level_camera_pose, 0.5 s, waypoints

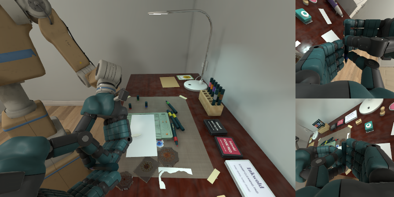R -111 279 164, 72 56 40, 2 57 -82, 10, tips 0 -21 179, 43 15 183, 14 15 183, -14 15 183, -43 15 183. L -136 310 212, 1 57 -82, -70 -58 -42, 11, tips 0 23 179, 43 -14 183, 14 -14 183, -14 -14 183, -43 -14 183. Camera 485, -1 52 85, 100 2 0
R472570291572556540502557418010t500500500i500500500m500500500r500500500l500500500 L466578303501557418430442458011t500500500i500500500m500500500r500500500l500500500

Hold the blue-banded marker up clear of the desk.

R472570291572556540502557418000t500521491i500490496m500490496r500490496l500490496 L466578303501558418430442458038t500510501i500484501m500484501r500484501l500484501
